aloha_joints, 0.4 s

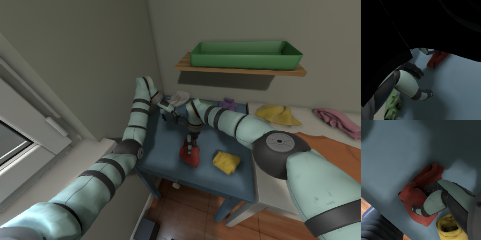R joints 107 2 -98 34 -91 101 -162, 504 106 778, -79 -1 -62, 62 0 -79, 17, tips 13 24 105, 17 53 105, 3 53 105. L joints 69 20 22 61 150 163 27, 625 238 842, 0 0 -100, 0 100 0, 40, tips 13 -13 104, 18 -65 105, 4 -66 105. Torso joints 145. Base. Head 17 29. Camera 219 29 1258, 68 26 -68, 29 -96 -8
[1.211, 0.357, 0.376, 1.073, 2.611, 2.844, 0.470, 0.49, 0.013, -0.013, 0.104, 0.018, -0.065, 0.105, 0.004, -0.066, 0.105, 1.865, 0.031, -1.709, 0.597, -1.593, 1.756, -2.822, 0.20, 0.013, 0.024, 0.105, 0.017, 0.053, 0.105, 0.003, 0.053, 0.105, 0.145, 0.000, 0.000, 0.000, 0.300, 0.500]

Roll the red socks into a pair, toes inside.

[1.211, 0.357, 0.376, 1.073, 2.612, 2.843, 0.469, 0.49, 0.013, -0.013, 0.104, 0.018, -0.064, 0.105, 0.004, -0.066, 0.105, 1.909, 0.169, -1.701, 0.943, -1.697, 1.496, -2.482, 0.29, 0.013, 0.021, 0.105, 0.017, 0.057, 0.105, 0.003, 0.057, 0.105, 0.145, 0.000, 0.000, 0.000, 0.299, 0.500]
